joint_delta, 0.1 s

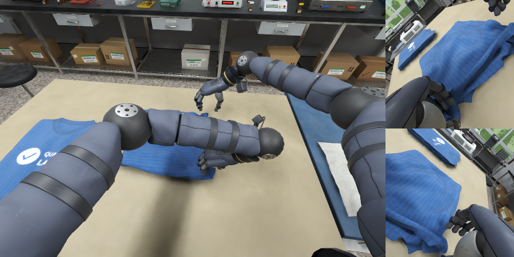R joints 83 34 -89 66 117 -59 -55, 636 -137 83, 1 4 -100, 23 97 4, 48, tips 15 16 125, 21 78 126, 4 78 126, -13 79 122, -28 80 109. L joints 82 -20 -103 78 74 -115 163, 403 -117 36, 2 3 -100, -43 -90 -3, 24, tips 15 -28 124, 21 -66 125, 4 -66 125, -13 -67 122, -28 -69 109. Torso joints 639. Base. Head -7 49. Camera 128 -10 548, 66 -8 -75, -12 -99 0

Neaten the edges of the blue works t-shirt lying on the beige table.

R499500500499500501499501t500500500i500500500m500501500r500500500l500500500 L479500500489481500492501t500500500i500500500m500500500r500500500l500500500 T501 B500500500 E500500
